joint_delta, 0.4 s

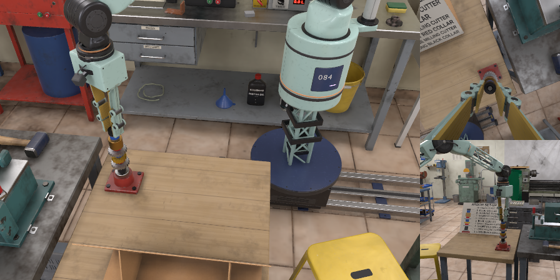R joints 60 53 64 0 63 167, 523 -854 250, 0 0 -100, -74 -68 0, 31. Torso joints 179. Base. Camera 1429 -724 994, -73 13 -68, 17 99 0

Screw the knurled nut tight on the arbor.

R500500500500500500529 B500500500
